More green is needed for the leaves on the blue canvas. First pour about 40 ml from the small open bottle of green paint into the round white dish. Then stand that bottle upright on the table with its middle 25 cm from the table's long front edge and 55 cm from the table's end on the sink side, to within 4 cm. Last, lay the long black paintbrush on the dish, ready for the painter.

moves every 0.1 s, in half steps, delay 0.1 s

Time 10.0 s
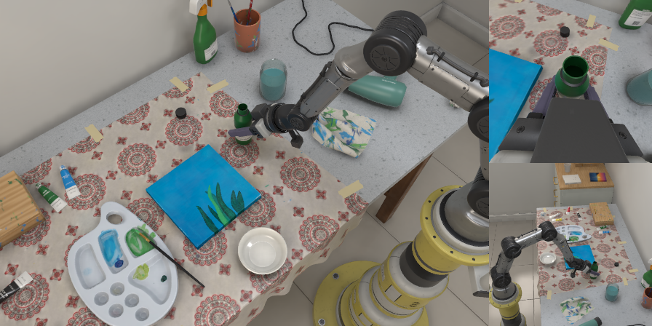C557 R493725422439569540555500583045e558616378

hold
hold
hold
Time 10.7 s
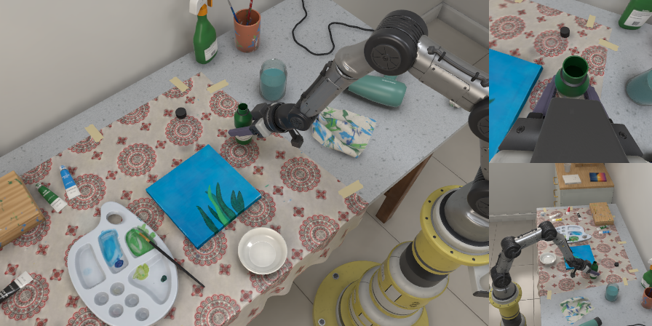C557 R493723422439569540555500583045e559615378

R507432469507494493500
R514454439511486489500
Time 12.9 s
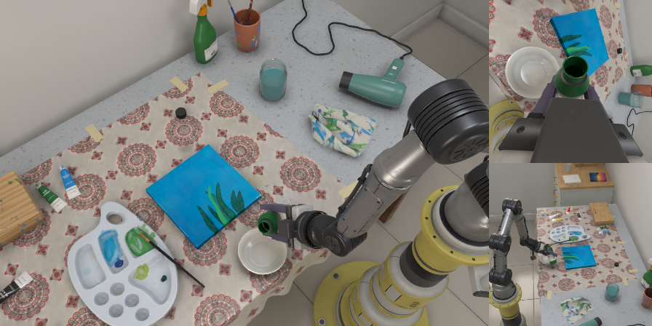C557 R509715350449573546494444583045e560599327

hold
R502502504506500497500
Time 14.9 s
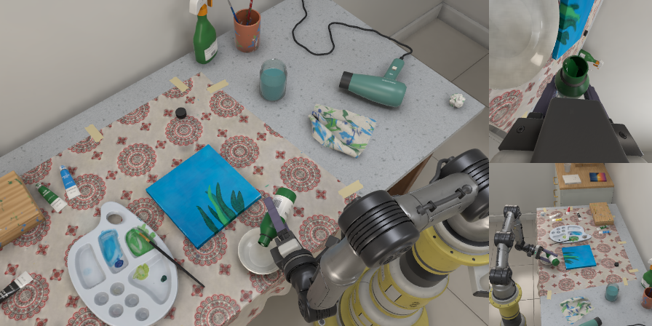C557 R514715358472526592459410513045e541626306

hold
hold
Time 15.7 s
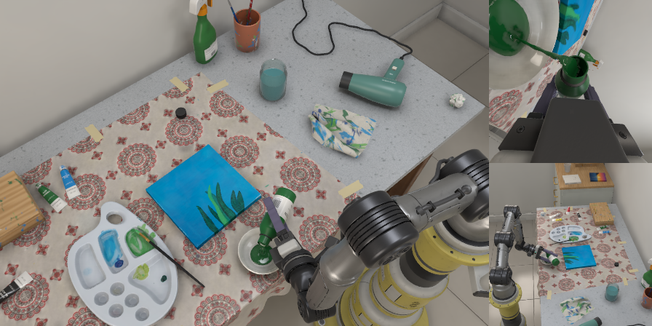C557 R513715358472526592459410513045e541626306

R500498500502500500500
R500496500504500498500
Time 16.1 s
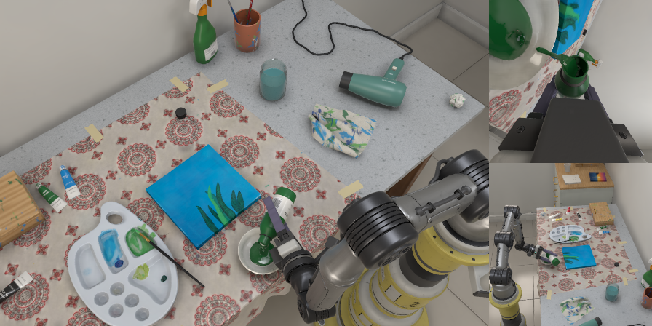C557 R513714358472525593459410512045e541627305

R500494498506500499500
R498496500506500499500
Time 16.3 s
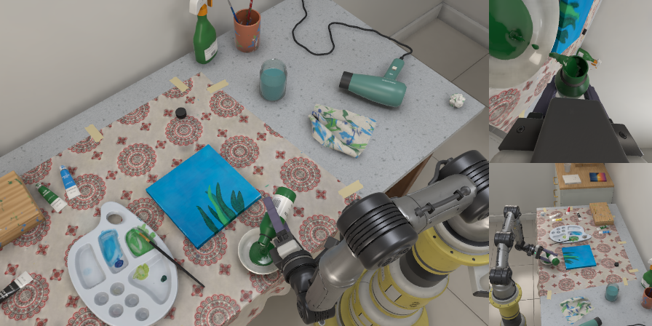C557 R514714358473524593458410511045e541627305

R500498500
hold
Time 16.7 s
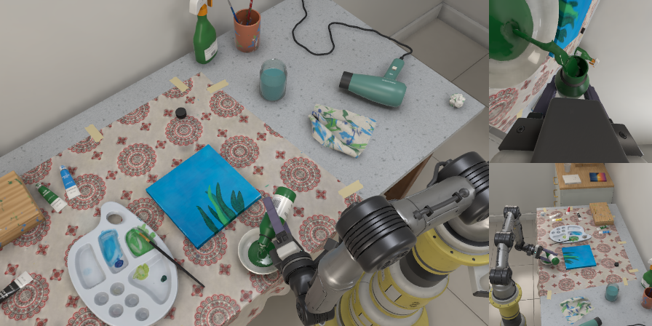C557 R513713358473522594457410508045e541628305

hold
hold
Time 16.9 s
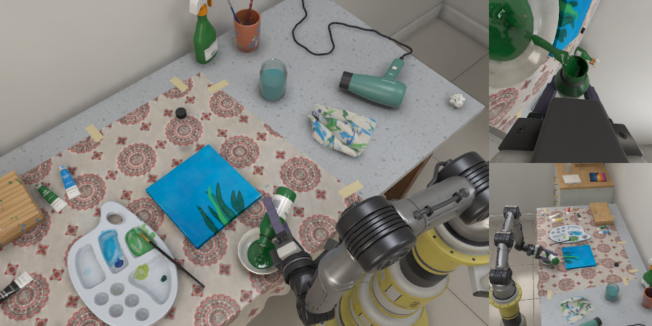C557 R513713358473522594457410508045e541628305

hold
hold
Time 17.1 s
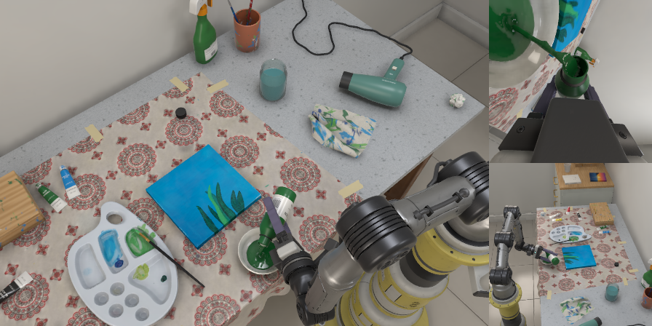C557 R513713358473522594457410508045e541628305

hold
hold
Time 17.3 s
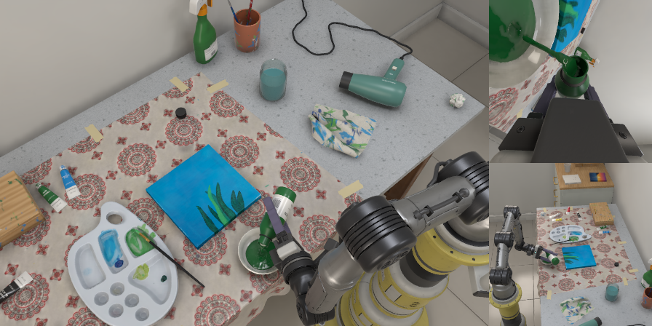C557 R513713358473522594457410508045e541628305

hold
hold
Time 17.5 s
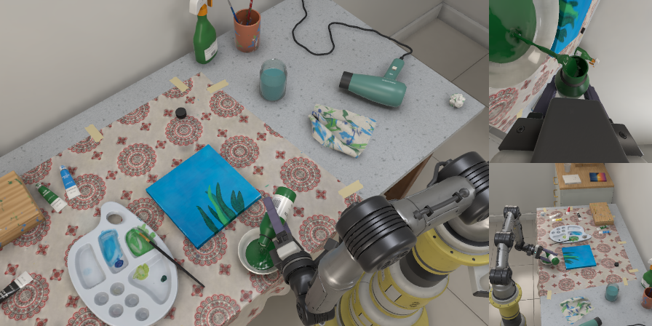C557 R513713358473522594457410508045e541628305

R500498500502500498500
R500496500504500498500
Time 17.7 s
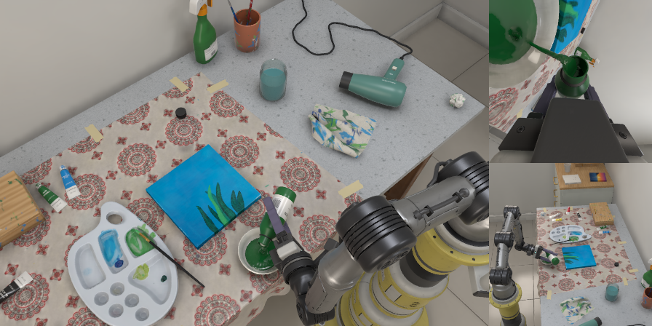C557 R513713358473522594457410508045e541628305

hold
hold
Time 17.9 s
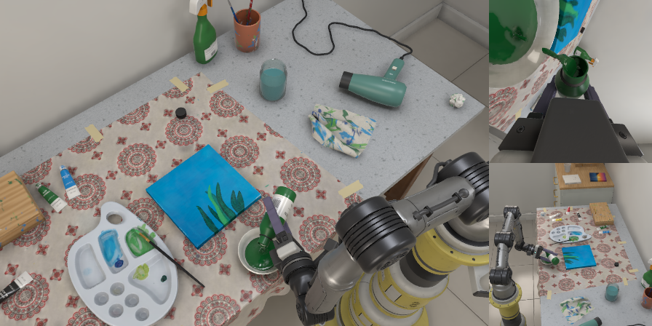C557 R513713358473520594456410507045e541628304

hold
R500502500498500500500
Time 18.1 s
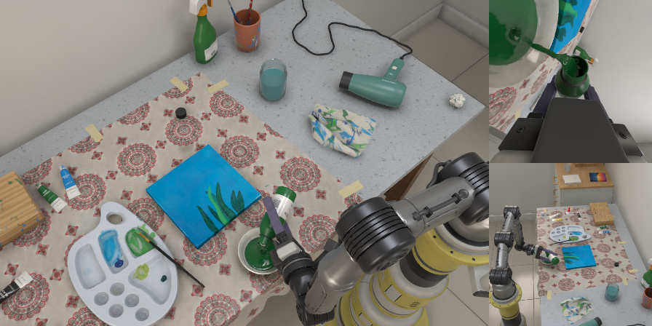C557 R513713358473520594456410507045e541628304

R500510500487500505500
R500520502475500512500
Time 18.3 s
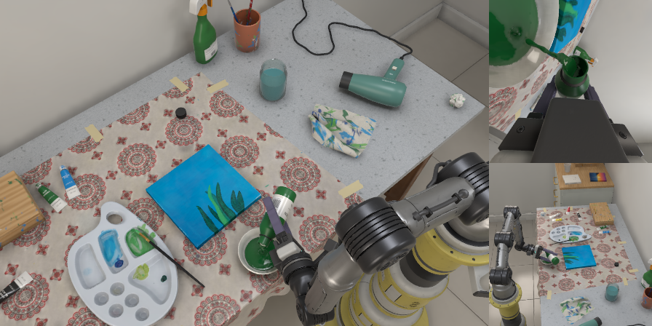C557 R513713358473521594456410507045e541628304

R500528500464500519500
R500528498456500522500
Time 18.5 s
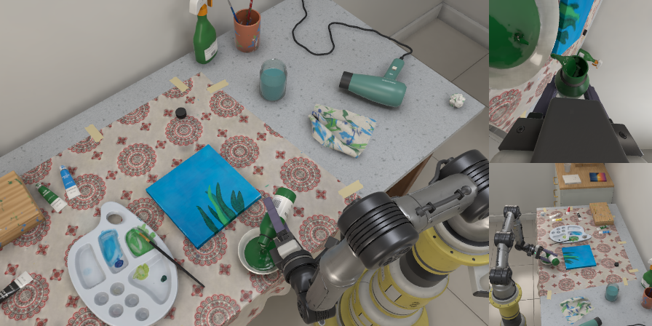C557 R513715358472528592460410515045e542626306

R498520496452500521500
R497510492452500521500
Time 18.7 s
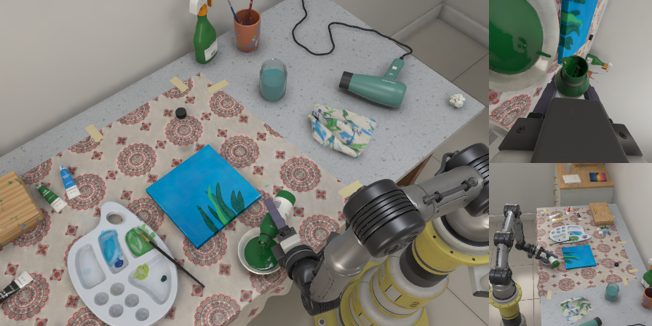C557 R513718358469540586468410530045e543621309

R493498487453500523500
R493490485453502523500
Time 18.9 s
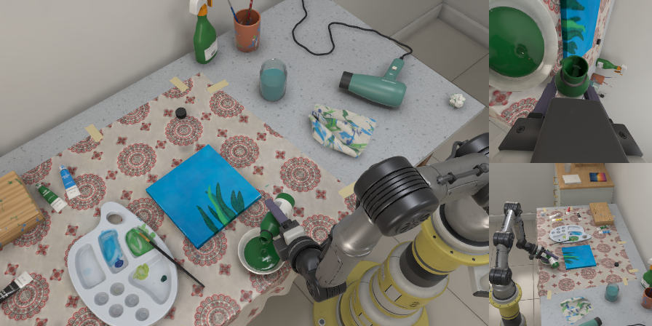C557 R513720357465552578475415546045e546615313

R493486493453504523500
R497486510457506526500
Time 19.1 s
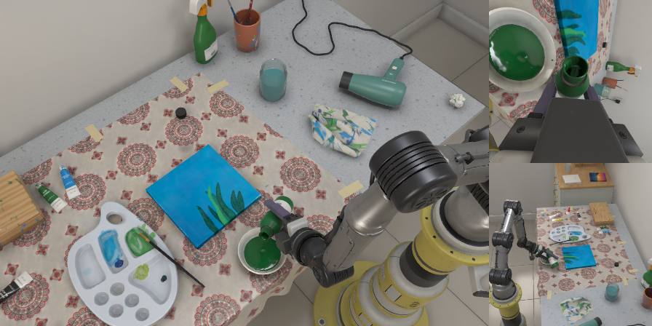C557 R512719355460562568483422561045e551608318

R508486545463516528500
R514488578465526529500
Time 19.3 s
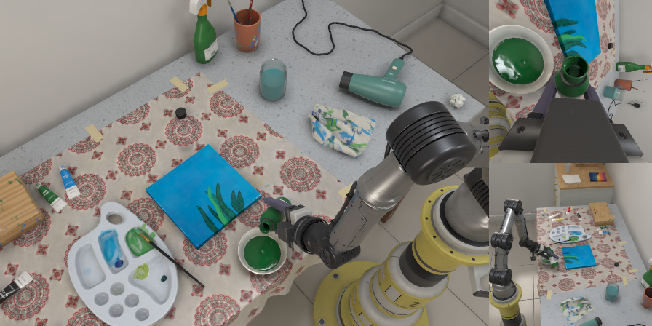C557 R512717356455568558492432573045e555603325

R519490594467528529500
R519490596469528529500
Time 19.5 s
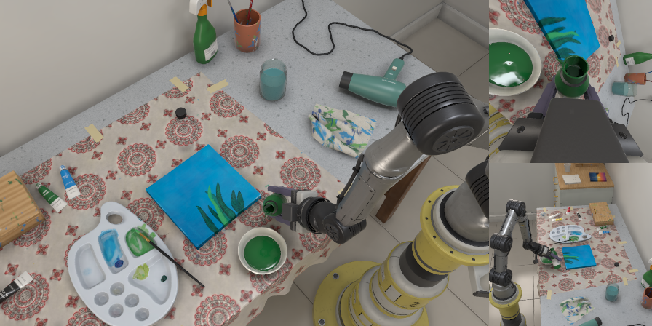C557 R513716365453571553506443582045e558600334

R519488596471530529500
R517488596469530531500
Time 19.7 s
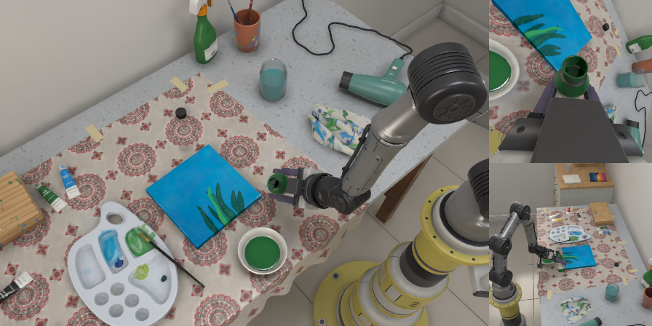C557 R515715375450571549520454587045e563599344

R517488596469530531500
R519490594469530529500
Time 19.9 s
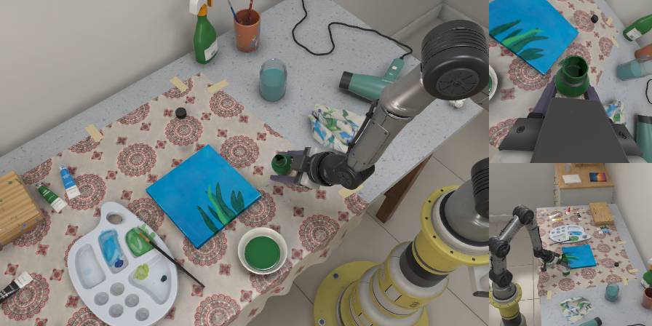C557 R517714386447571547535468588045e568598353

R517504588471528527500
R514522578476524524500
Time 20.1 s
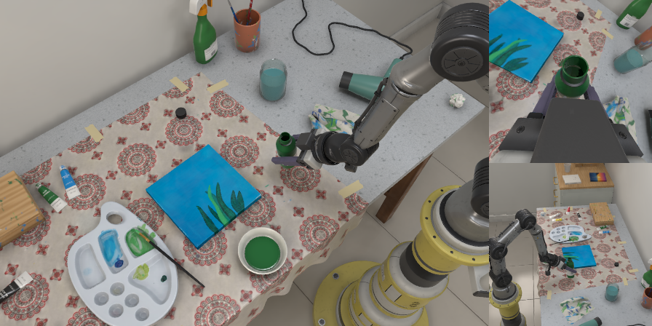C557 R520712396445570544548483586045e573598360

R509538547484514515500
R502542518495506506500
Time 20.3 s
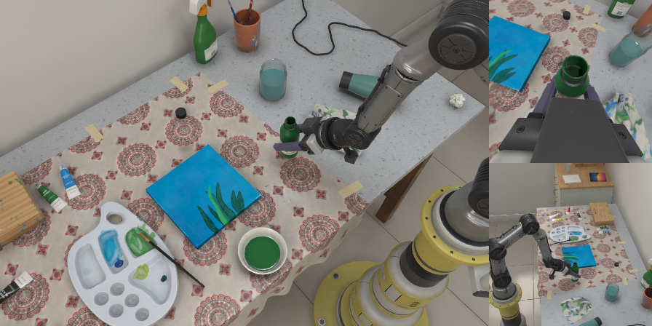C557 R521715405442569543556496582045e574601367

R500536502500502502500
R500526498
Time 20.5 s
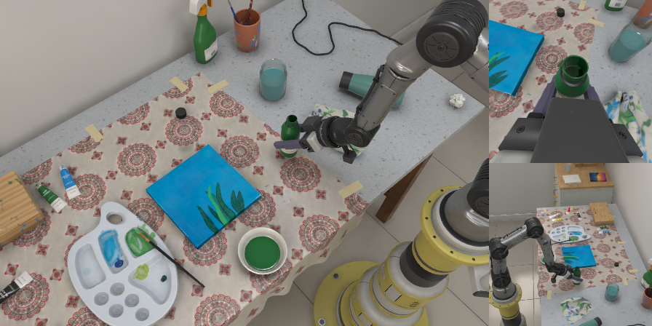C557 R522720408441569543558500581045e572605371

R500520500
R500516500
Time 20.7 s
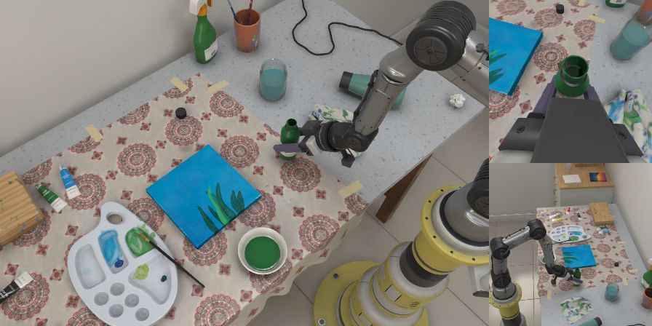C557 R522723408441569543559500581045e570608372

R500510500
hold
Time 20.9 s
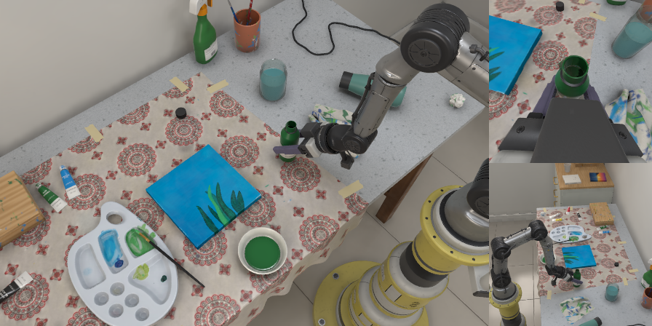C557 R522724408441569543559500581045e569610373

hold
hold
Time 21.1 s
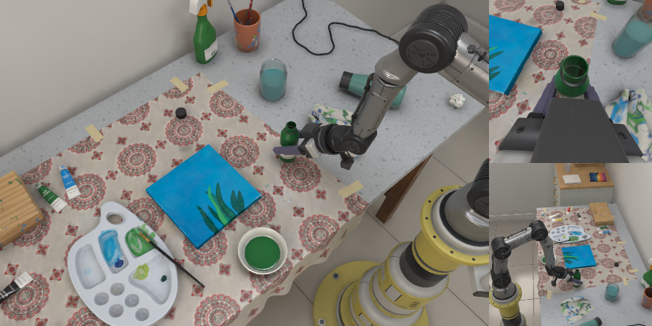C557 R522725408441569543559500581045e569610373

hold
hold
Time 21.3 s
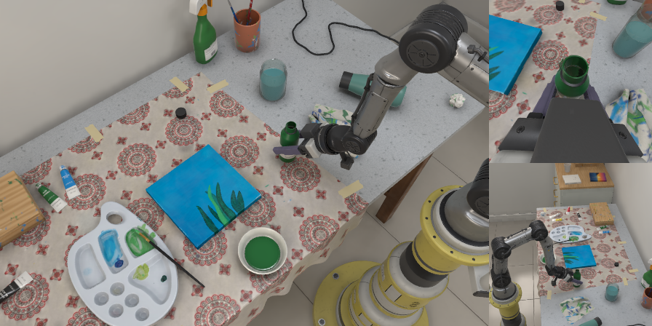C557 R522725408441569543559500581045e569610373

hold
R500502500500500500520
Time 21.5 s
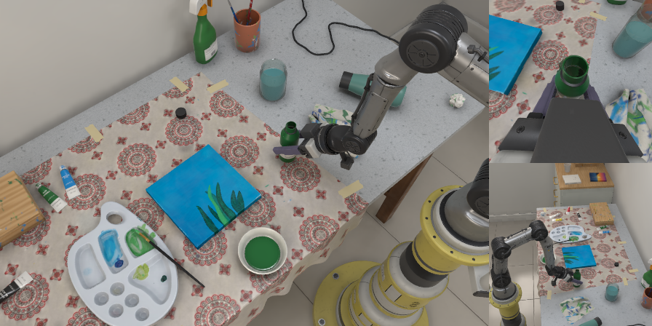C557 R522725408441569543559500581045e569610373

hold
hold
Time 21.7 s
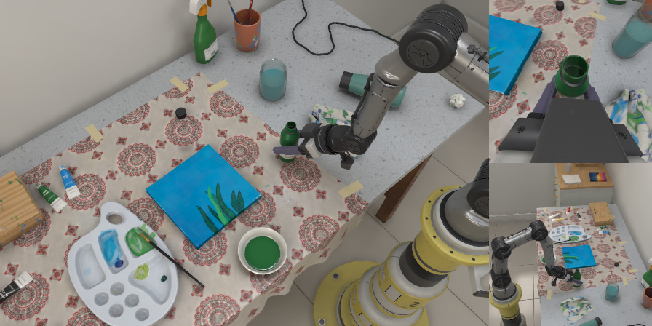C557 R522725408441569543559500581046e569610373

hold
R500498500
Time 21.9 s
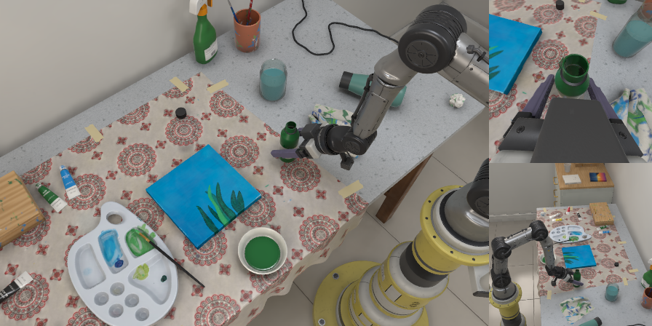C557 R522725408441569543559500581065e569610374

hold
hold
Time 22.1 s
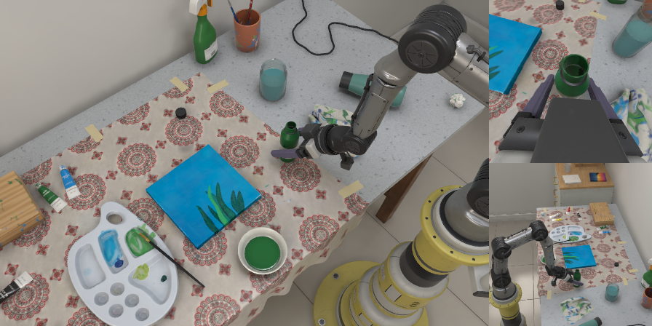C557 R522725408441569543559500581065e569610373

hold
R509482493
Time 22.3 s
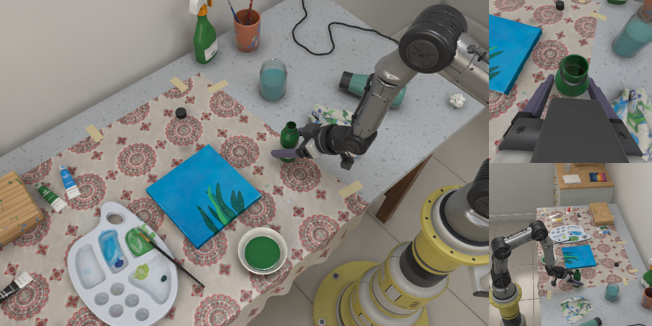C557 R522725408441569543559500581065e569610373

R520464486
R530444479
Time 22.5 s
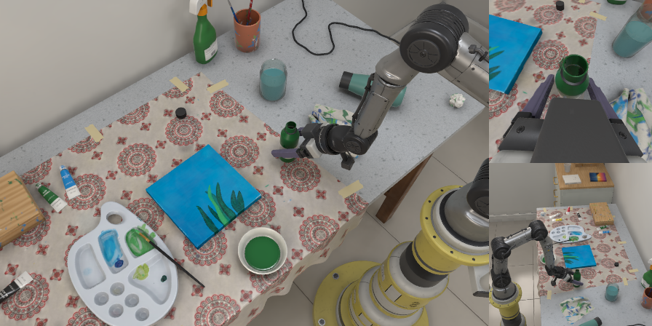C557 R522723407441569543559500581065e570609373

R533432469500500500497
R521436450
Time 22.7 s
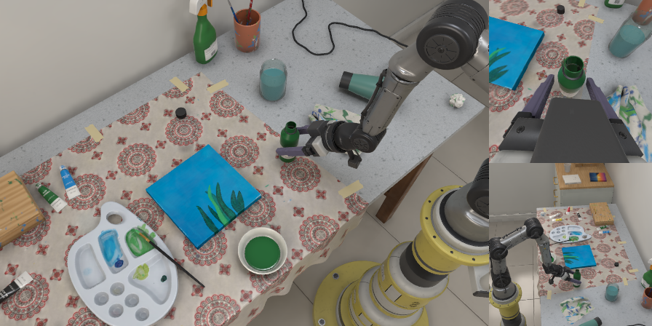C557 R526717405441569543559500581065e575603369

R499452430500500498495
R474478417
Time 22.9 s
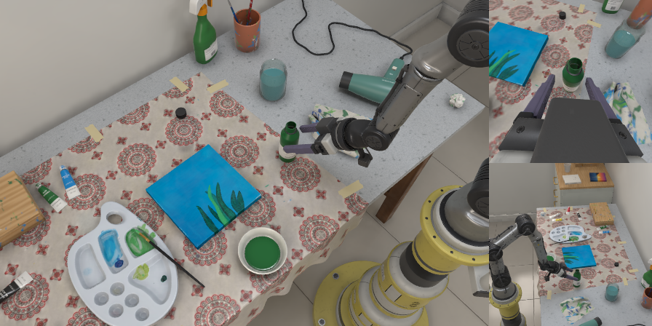C557 R528710400441568543559500581062e581597363

R456498413498502500496
R450508413
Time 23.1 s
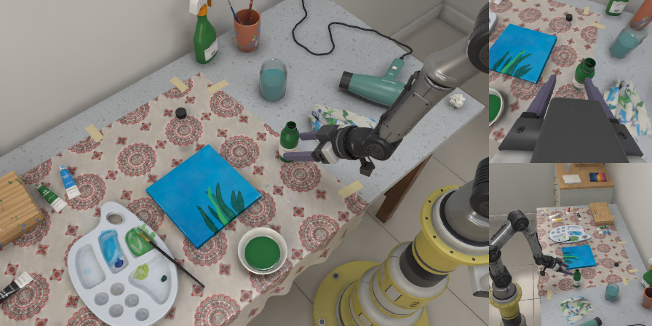C557 R526707391442569543559499581057e581594355

R448510414498500500495
R446508414500500500500
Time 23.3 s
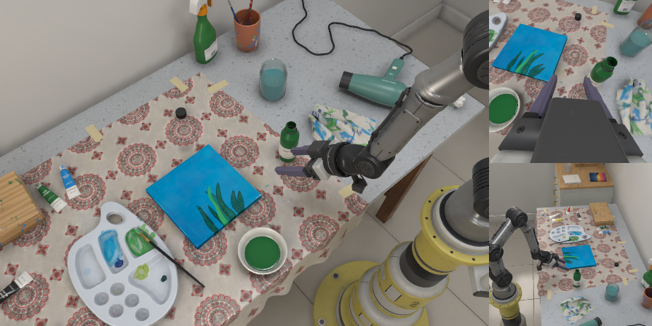C557 R520708381442569543560500580053e577594350

R448508412500502500495
R448508412
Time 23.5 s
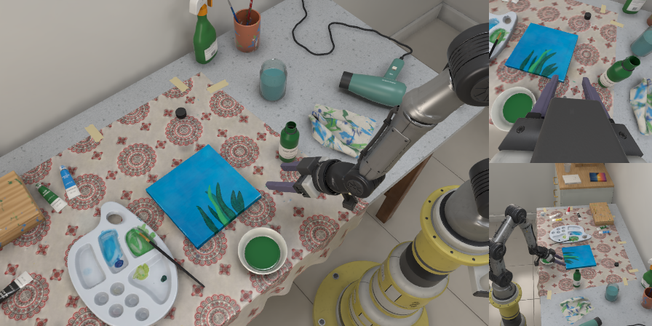C557 R514709371442569543560500580048e572596344

R448508414498500500495
R448508414
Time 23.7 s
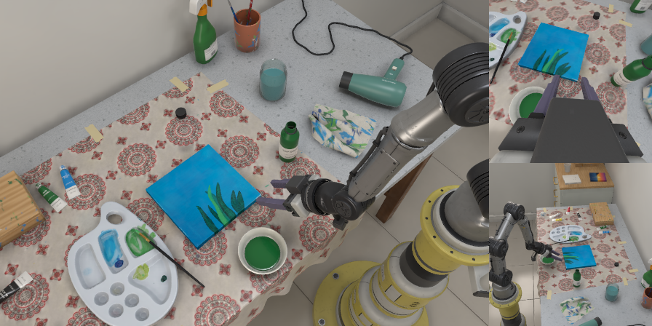C557 R509710362443569544560500580043e567597337

R448508412498500500495
R448508412
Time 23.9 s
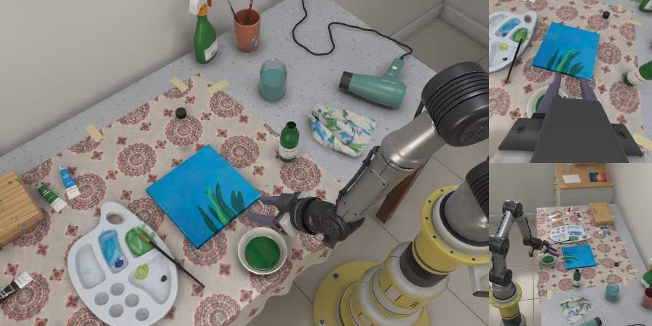C557 R503711352443570543560500580038e563598331

R448508412500502498495
R448508414
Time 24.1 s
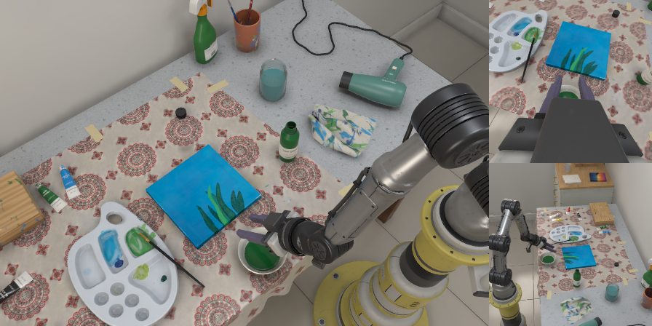C557 R497712342443570543561500579033e560601324

R448508414498500500496
R450506419
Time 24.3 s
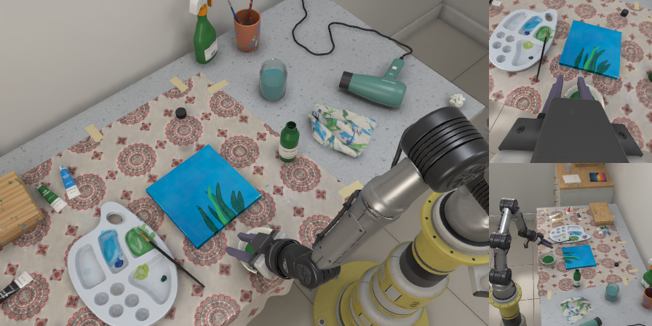C557 R492712333444570544562499579028e557603318

R455506425
R466506440500500500500
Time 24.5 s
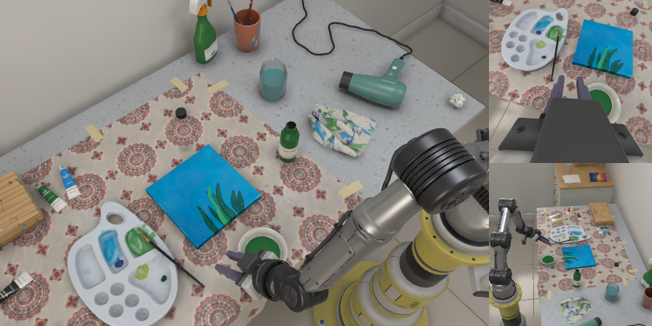C557 R486713324444571544562500579024e554606313

R476504457
R486500479
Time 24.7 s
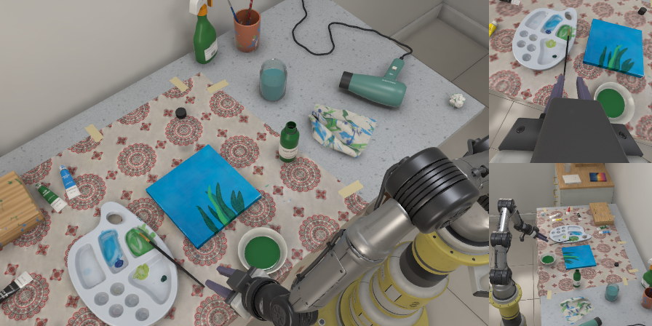C557 R482714317444571544562500579024e553609309

R495500493498500500500
hold
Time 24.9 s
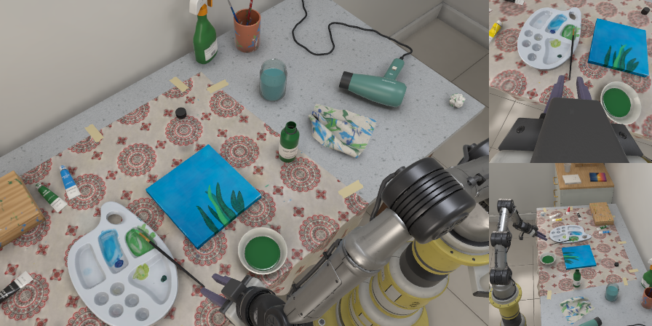C557 R480714314444571544562500579024e552610307

hold
R491510509500500500497
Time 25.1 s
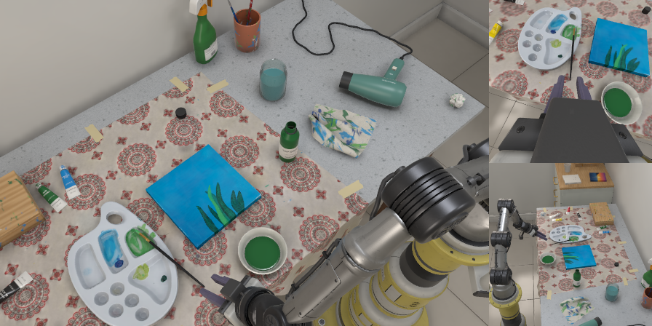C557 R480714314445571544562500579024e552610308

R478524520
R467538529500502500500
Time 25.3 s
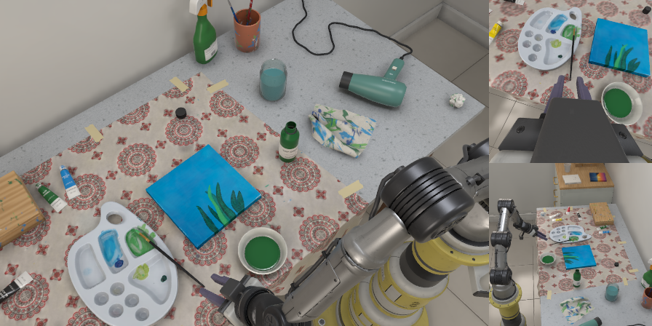C557 R479715315445571544562500579023e551611308

R460546534500502500497
R460552534
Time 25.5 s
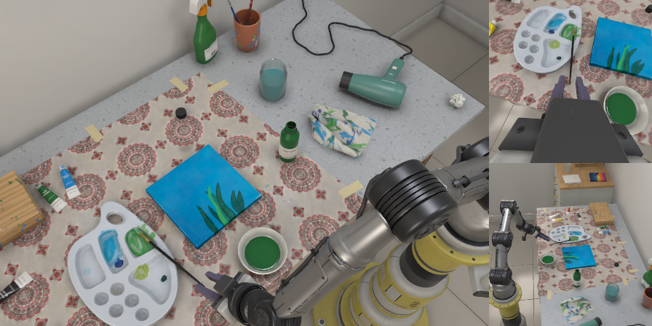C557 R476719318445571544563500578021e547614309

R465552531
R474542521
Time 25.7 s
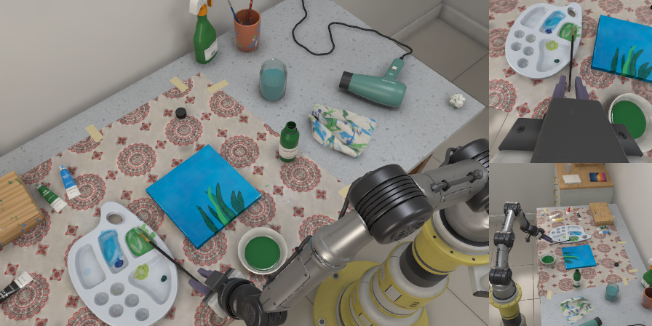C557 R471725322445571544563500578018e543620311

R483530512
R491516507
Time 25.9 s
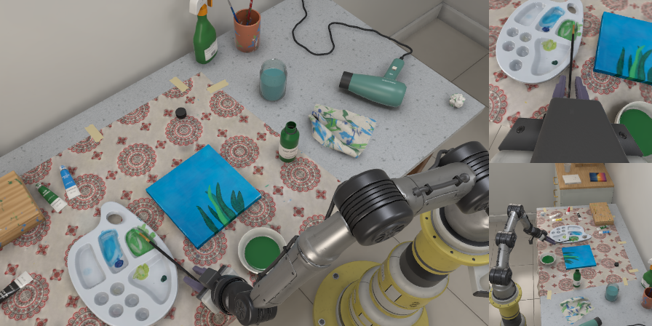C557 R468729324445571544563500578018e540624312

R498506502
hold
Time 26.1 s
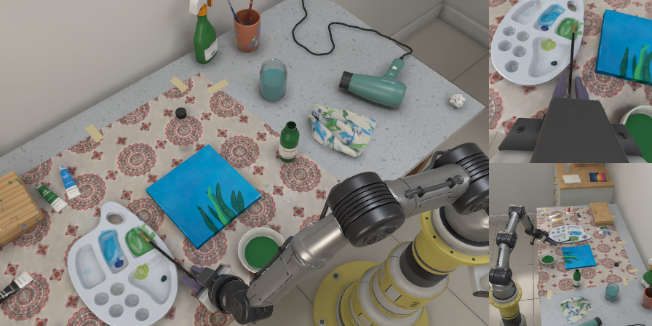C557 R467731325445571544563500578018e538626312

R500500498500502500495
hold
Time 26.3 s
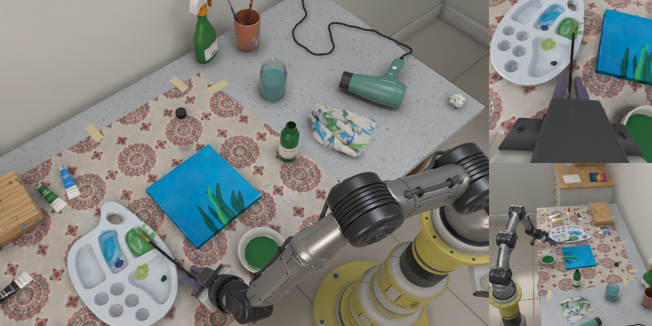C557 R467732325445571544563500578018e538626312

R500500500500500500495
hold
